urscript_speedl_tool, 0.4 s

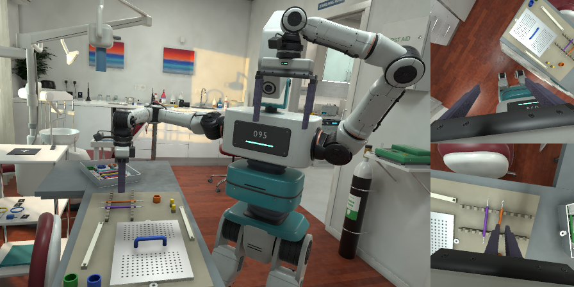R -314 427 1031, 0 100 0, -27 0 96, 14. L 187 98 804, 0 100 0, -86 0 50, 128. Base. Camera 497, 2 21 98, 100 -9 0

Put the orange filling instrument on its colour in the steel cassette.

speedl(in_tool([-0.004, -0.013, 0.040, 0.00, 0.00, 0.01]), a=5) # right
rq_move(226) # right
speedl(in_tool([0.000, 0.000, 0.000, 0.00, 0.00, 0.00]), a=5) # left
rq_move(0) # left
set_base([0.000, 0.000, 0.000])
